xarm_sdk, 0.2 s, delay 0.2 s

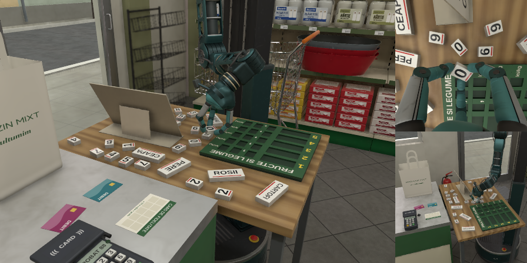R 230 255 75, 14 -25 -96, -99 0 -14, 32, tips 0 -26 152, 20 12 152, -21 12 152. Base. Camera 777 1031 500, -49 -76 -42, -84 54 0
arm.set_servo_cartesian([229.8, 254.8, 75.0, -171.4, -14.4, -92.4])
arm.set_gripper_position(184)
arm.move_thumb(0.0, -25.6, 152.1)
arm.move_index(20.5, 11.8, 152.3)
arm.move_middle(-20.6, 11.9, 152.4)
base.move(0.0, 0.0, 0.0)

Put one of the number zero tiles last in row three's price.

arm.set_servo_cartesian([132.0, 246.3, 60.4, -178.4, -3.0, -67.6])
arm.set_gripper_position(100)
arm.move_thumb(0.0, -24.8, 151.8)
arm.move_index(15.7, 8.9, 150.4)
arm.move_middle(-16.7, 9.8, 150.8)
base.move(-0.2, 0.0, 0.0)
